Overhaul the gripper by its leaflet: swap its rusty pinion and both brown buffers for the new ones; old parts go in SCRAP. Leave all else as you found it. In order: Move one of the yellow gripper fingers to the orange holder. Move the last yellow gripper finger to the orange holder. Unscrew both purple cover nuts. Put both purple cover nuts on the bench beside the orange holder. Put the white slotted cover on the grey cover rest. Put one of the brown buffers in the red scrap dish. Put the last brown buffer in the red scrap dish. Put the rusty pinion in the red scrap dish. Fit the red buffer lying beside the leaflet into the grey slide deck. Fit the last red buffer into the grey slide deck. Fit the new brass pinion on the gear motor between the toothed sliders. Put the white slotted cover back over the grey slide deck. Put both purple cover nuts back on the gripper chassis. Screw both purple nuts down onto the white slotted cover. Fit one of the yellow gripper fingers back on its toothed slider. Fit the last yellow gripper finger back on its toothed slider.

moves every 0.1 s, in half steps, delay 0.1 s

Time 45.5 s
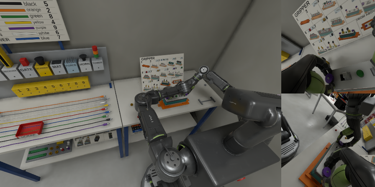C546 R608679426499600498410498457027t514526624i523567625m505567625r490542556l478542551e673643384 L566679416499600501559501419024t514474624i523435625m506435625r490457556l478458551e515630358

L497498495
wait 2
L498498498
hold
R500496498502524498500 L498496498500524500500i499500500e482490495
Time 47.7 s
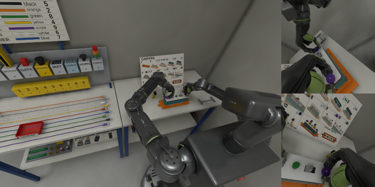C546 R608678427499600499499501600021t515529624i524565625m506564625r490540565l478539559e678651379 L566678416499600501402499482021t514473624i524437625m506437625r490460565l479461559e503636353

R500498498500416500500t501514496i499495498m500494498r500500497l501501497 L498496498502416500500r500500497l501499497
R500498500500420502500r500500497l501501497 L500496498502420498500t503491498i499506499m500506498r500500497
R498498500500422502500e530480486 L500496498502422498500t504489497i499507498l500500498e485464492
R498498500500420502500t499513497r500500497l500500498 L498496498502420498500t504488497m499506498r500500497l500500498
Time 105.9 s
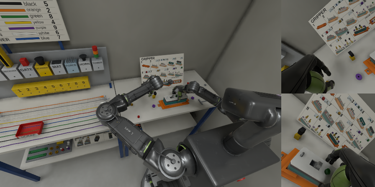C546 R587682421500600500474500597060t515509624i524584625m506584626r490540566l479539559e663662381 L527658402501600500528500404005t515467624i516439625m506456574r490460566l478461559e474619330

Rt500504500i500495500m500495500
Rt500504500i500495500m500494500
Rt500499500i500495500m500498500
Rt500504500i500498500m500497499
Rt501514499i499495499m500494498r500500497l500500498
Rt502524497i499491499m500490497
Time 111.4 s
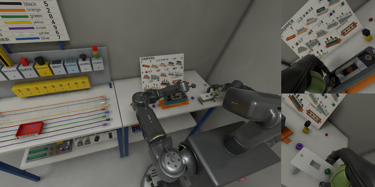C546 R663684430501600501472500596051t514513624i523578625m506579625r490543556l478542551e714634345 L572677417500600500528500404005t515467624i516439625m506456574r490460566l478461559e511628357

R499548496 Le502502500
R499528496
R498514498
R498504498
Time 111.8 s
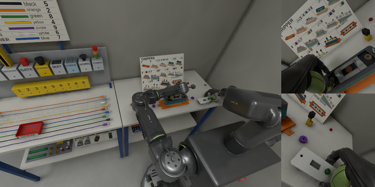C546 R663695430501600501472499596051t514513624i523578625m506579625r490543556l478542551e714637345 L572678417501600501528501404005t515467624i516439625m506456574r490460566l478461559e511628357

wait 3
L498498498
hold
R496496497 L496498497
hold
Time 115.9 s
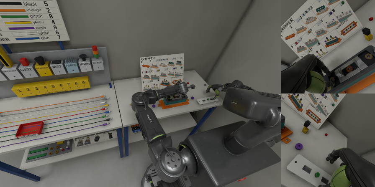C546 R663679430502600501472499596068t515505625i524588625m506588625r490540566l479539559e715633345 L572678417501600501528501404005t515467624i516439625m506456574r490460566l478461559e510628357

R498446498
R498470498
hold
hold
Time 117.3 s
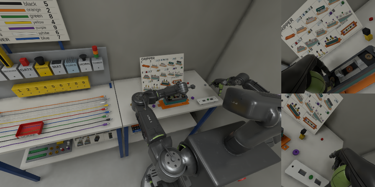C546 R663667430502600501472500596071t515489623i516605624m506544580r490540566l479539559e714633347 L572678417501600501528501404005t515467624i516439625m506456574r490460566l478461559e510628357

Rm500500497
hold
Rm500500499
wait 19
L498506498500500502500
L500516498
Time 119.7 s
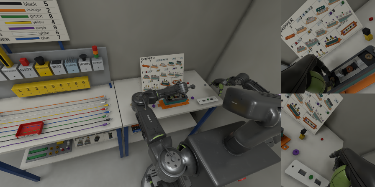C546 R663667430502600501472500596072t515488623i515606624m506544574r490540566l479539559e714633347 L572678417501600501528501404005t515467624i516439625m506456574r490460566l478461559e510628357

L500528498502500502500
L498534498
L499538496
L497542495
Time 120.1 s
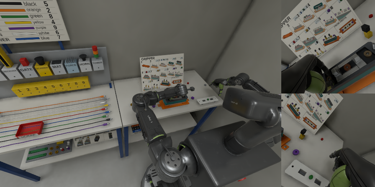C546 R663667430502600501472500596072t515488623i515606624m506544574r490540566l479539559e714633347 L572683417499600502528502404002t515466624i516440625m506456574r490460566l478461559e511631357

L497542495t500503501
Lt500502501i500499500
Lt501498500i501504499m500500498r500500498l501499499
Lm500500497r500500497l501499497
Lm500500497
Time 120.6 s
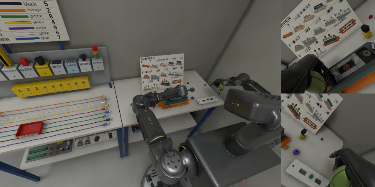C546 R663667429502600501472500596072t515488623i515606624m506544574r490540566l479539559e714634347 L572683417500600503528503404000t515463623i516440625m506456574r490460566l478461559e511632357

Lm500500497r500500497
Lm500500497r500500497l500500498
L494540497
L494534497m500500497r500499498l500499498
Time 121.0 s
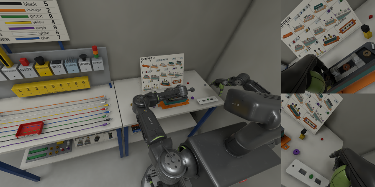C546 R663667429502600501472500596072t515488623i515606624m506544574r490540566l479539559e714634347 L572683417500600503528503404000t515463623i516440625m507456569r490460562l479460556e511632357

L494526497
L494518497
L494510497m500500499r500499498l500500499
L496502497
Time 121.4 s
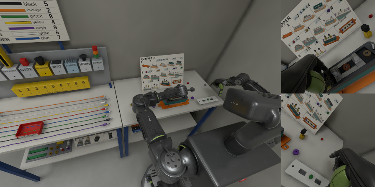C546 R663667430502600501472500596072t515488623i515606624m506544574r490540566l479539559e714634347 L572683417499600502528502404001t515464623i516441625m507456567r490459560l478459554e511632357

L496498497
L496498497
L497498495t500497499
hold
hold
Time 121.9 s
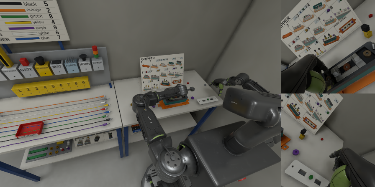C546 R663667430502600501472500596072t515488623i515606624m506544574r490540566l479539559e714634347 L572683417499600502528502404002t516465624i516440625m507456567r490458559l478459553e511631357

hold
R494498499t500518502i499483502 L496498497
R490498501 L498496498t499498499i500504499
R482498501500500502500t500516501i500485501 Li500503499r500500501
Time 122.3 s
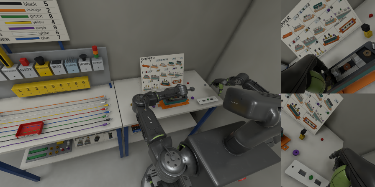C546 R662667431502600501472500596059t515496624i515596626m506544574r490540566l479539559e713634347 L572683417499600501528502404002t516465624i516440625m507456567r490458559l478459553e511631357

R474498500t500512500i500490500 L498494500m500500501l501500501e506492503
R467498501t500513500i500490500 Lt499498500e504488503
R467498503t500515500i500489500 L498492498r500500501
R465498503i500489500
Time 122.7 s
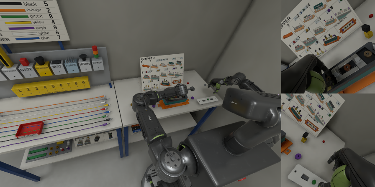C546 R657667431501600500472500596034t515514625i515581626m506544574r490540566l479539559e711638351 L572682417499600502528502404003t515466624i516440625m507456567r490458560l479459554e511630357

R465498503500500502500t500509500i500487500 L498492498
R465498501498500502500t500508500i500487500 L498492498
R467498501t500510500 L498488498t500496499
R467498503t501504500i501493500 L498484498
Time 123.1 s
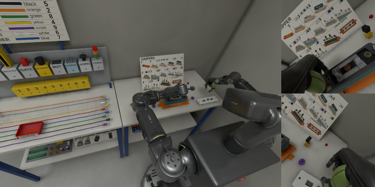C546 R650667432500600499472501596014t515526625i515567626m506543574r490540566l479539559e707643356 L572681417499600501528502404003t515466624i516440625m507456568r490458560l479459554e511629357

R467498503t500504500 L500480498
R469498504t500501499i500496499 L500480498
R471498502500500502500t501506498i501493498m500500498r500500498l500501499 L500482498
R478498501t500502500i500499500m500501500r499500500l500500501
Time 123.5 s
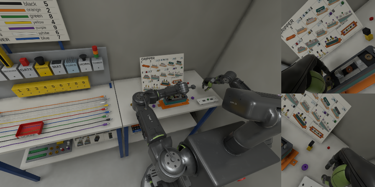C546 R643667434500600499472501596006t515531624i516561625m506544574r490540566l479539559e702646361 L572677417499600502528502404002t515466624i516440625m507456568r490458560l479459554e511628357

R486498498m500500501r500500501l500500501 L499496496
Rm500500501r500500501
hold
hold
L498490498
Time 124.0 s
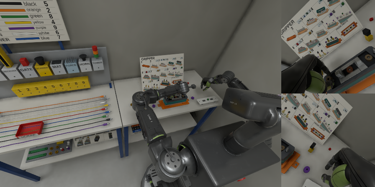C546 R641668434499600499472501596005t515532625i516560626m506544574r490540566l478539560e700647363 L572677417499600502528502404002t515466624i516440625m507456568r490458560l479459554e511627357

R496496497 L498478498
R488496496 L496460497
R475494492 L491448495500498500500
R449494487 L470450485500494500500
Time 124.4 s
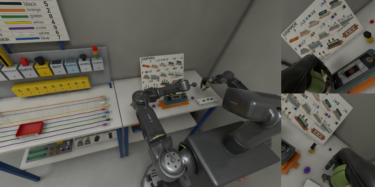C546 R639667433499600499472501596005t515532625i516560626m506544574r490540566l478539560e700648363 L572671417499600502528502404002t515466624i516440625m507456568r490458560l479459554e511625357

R424494483 L445462474500490500500
R404496478502500500500 L422472464498488498500e439486473
R397498475 L407480456498484498500e429484463
R399498475502500498500 L402484453498482500500
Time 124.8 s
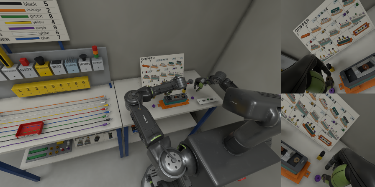C546 R623667430498600500472500596005t515532625i516560626m506544574r490540566l478539560e691651370 L559663411500600501536501407002t515466624i516440625m507456568r490458560l479459554e502621353

R404502476 L404486452498482500500
R426512481 L410484454498484500500t500495498
R449526487 L415486459498484500500t501494498i501504499
R475538492 L438490471498488500500i501505499m500500499r500500499l500500499
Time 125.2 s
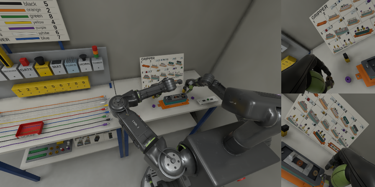C546 R604669425499600500472500596005t515532625i516560626m506544574r490540566l478539560e677655378 L538661401500600500548500412002t515465624i516440625m507456568r490458560l479459554e486620342

R493542495 L464492481500494500500t501496499
R500532498 L485494490500496502500t501497499i500504499
R502518498 Li500503499e498490498
Re507500497 Lm500500501l500500501
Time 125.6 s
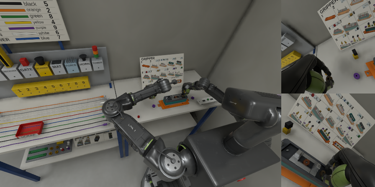C546 R602677425499600500472500596005t515532625i516560626m506544574r490540566l478539560e675659377 L531659398500600500552500415002t515465624i516440625m507456567r490458559l479459553e479620336

R500500498 Lr500500501
R498498498502500500500
L498500498
R500498498
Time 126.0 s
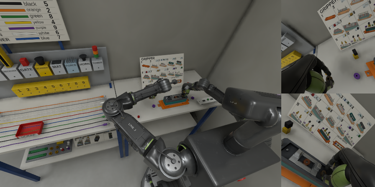C546 R602678425499600501472499596005t515532625i516560626m506544574r490540566l478539560e676659376 L531659398500600500552500415002t515465623i516440625m507456568r490458560l478459554e480619336

hold
hold
L500498498
R500498498 L502498498
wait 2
R500498498
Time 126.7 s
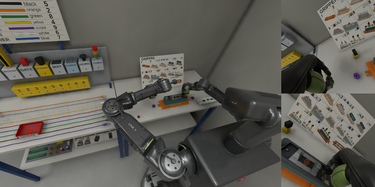C546 R602678425499600501472499596005t515532625i516560626m506544574r490540566l478539560e676659376 L531660398500600500552500415002t515465623i516440625m507456568r490458560l478459554e480619336

hold
R500502498
R498510498
R496522497500500498500
R498532498
R500536498
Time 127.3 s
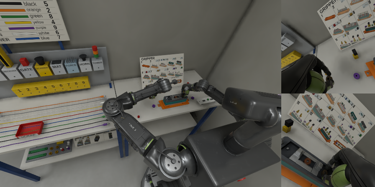C546 R602681425499600501472499596005t515532625i516560626m506544574r490540566l478539560e676660376 L531660398500600500552500415002t515465623i516440625m507456568r490458560l478459554e480619336

R501540496
R503544496i500503500
R503544496i499504500
Rt500502500i500497499m500500499r500500499l500500499
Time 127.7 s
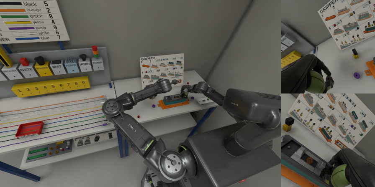C546 R601683425498600503472497596002t515535624i516559625m506544574r490540566l478539560e676662374 L531659397500600500552500415002t515465623i516440625m507456568r490458560l478459554e480619336

Rt501504499i501495499m500500497r500500497l501500497
hold
Rm500500497r500500497
Ri501495499m500500497r500500497l500500497
hold
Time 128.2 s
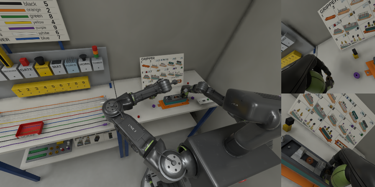C546 R601683425498600503472497596001t515535623i516558625m506544571r490540563l479539557e676662374 L531659397500600500552500415002t515465623i516440625m507456568r490458560l478459554e480619336

R504538499m500500497r500501497l500501498
R504532499496500497500
R504524499
R502516498
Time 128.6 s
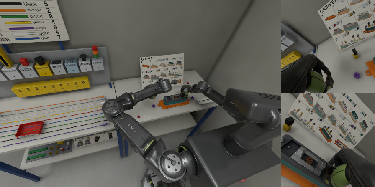C546 R601683425498600502472497596002t515535623i516558625m506544568r490541560l479540554e676662375 L531659397500600500552500415002t515465623i516440625m507456568r490458560l478459554e480619336

R503508496m500500498r500501499l500501499
R503500496
R503498496
hold
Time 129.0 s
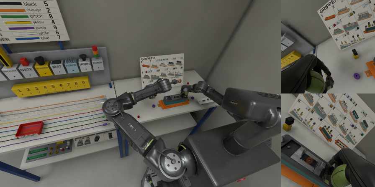C546 R602682425499600501472499596002t515534624i516558625m506544566r490542559l478541553e676661375 L531660398500600500552500415002t515465623i516440625m507456568r490458560l478459554e480619336

hold
R502498498t500504499
hold
R500496498
R500494498
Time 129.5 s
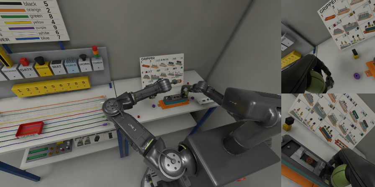C546 R602682425499600501472499596003t515534624i516559625m506544566r490542559l478541553e676661375 L531659398500600500552500415002t515465623i516440625m507456568r490458560l478459554e480619336

R500494498
R500494498t499503500i500496499m500500501r500500501l500500501
R500494498
R500494498m500500502
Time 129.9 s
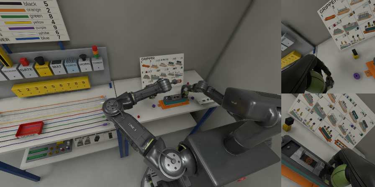C546 R602682425499600501472499596003t515534624i516559626m506544566r490542559l478541554e676661375 L531659398500600500552500415002t515465623i516440625m507456568r490458560l478459554e480619336

R500494498t500504499
R500492498
R500490498
R498490498 Lt500498500i500504499
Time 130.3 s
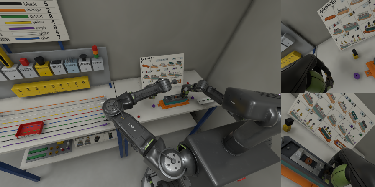C546 R602681425499600501472499596003t515533625i516559626m506544568r490542560l478541554e676661375 L531659398500600500552500415002t515465623i516440625m507456568r490458560l478459554e480619336

R498486498
R500480498
R500480498
R500482498 Lt500496499
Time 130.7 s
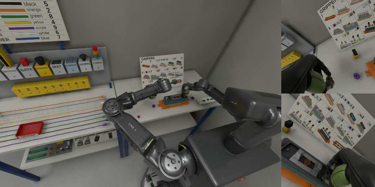C546 R602678425499600501472499596003t515534625i516559626m506544568r490542560l478541554e676660376 L531659398500600500552500415003t515466624i516440625m507456568r490458560l478459554e480619336

hold
hold
R498498498
hold
hold
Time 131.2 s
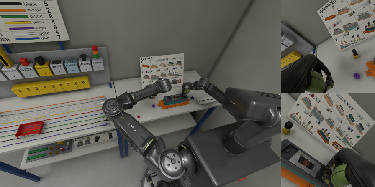C546 R602676425499600501472499596003t515534625i516559626m506544568r490542560l478541554e675659377 L531660398500600500552500415002t514465624i516440625m507456568r490458560l478459554e480619336

hold
R500490498
R500480498
R500464498
R504452499e498474514
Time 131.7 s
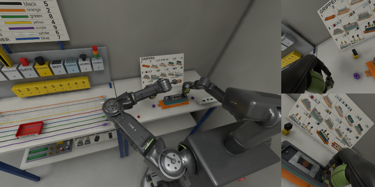C546 R602674425499600501472499596003t515534625i516559626m506544568r490542560l478541554e675658377 L531660398500600500552500415002t514465624i516440625m507456568r490458560l478459554e480619336

R522450499
R544456500498500500500
R568466502
R587474503
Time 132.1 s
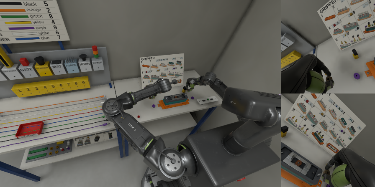C546 R608664425499600501472499596003t515534625i516559626m506544568r490542560l478541554e677653378 L531660398500600500552500415002t514465624i516440625m507456568r490458560l478459554e480619336

R590478503498498500500
R582480504
R558486502
R534492501
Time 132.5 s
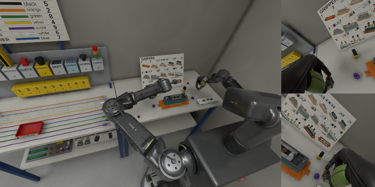C546 R627660427500600500471500596003t515534625i516559626m506544568r490542560l478541554e691648371 L532659398500600500552500415002t514465624i516440625m507456568r490458560l478459554e480619336

R514494498
hold
R498498498
hold
hold
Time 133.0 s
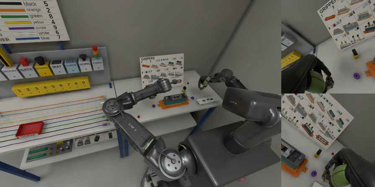C546 R630659427500600500471500596003t515534625i516559626m506544568r490542560l478541554e694647369 L531660398500600500552500415002t514465624i516440625m507456568r490458560l478459554e480619336

hold
hold
R496498497
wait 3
B500501500
B500505500
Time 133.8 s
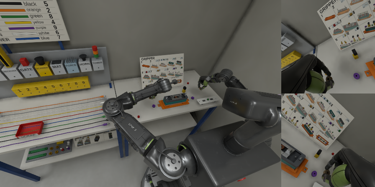C546 R630660427500600500471500596003t515534625i516559626m506544568r490542560l478541554e694647369 L532660398500600500552500415002t514465624i516440625m507456568r490458560l478459554e480619336

B500511500
B500516500
B500522500
B500527500
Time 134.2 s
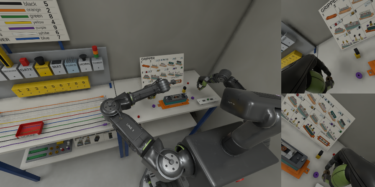C546 R626660426500600500471500596003t515534625i516559626m506544568r490542560l478541554e690647368 L528659397500600500552500415002t514465624i516440625m507456568r490458560l478459554e475619335

B500532500
B500537500
B500542500
B500547500
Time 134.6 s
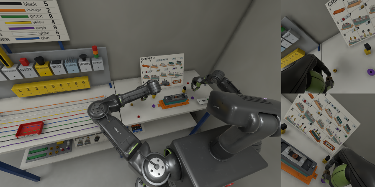C546 R613660422500600500471500596003t515534625i516559626m506544568r490542560l478541554e677647364 L515659393500600500552500415002t514465624i516440625m507456568r490458560l478459554e462619331

B500551500
B500554500
B500558500
B500561500
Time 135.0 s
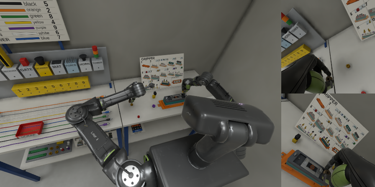C546 R592659415500600500471500596003t515534625i516559626m506544568r490542560l478541554e656647358 L493660386500600500552500415002t514465624i516440625m507456568r490458560l478459554e441619325

B500564500
B500566500
B500568500
B500571500
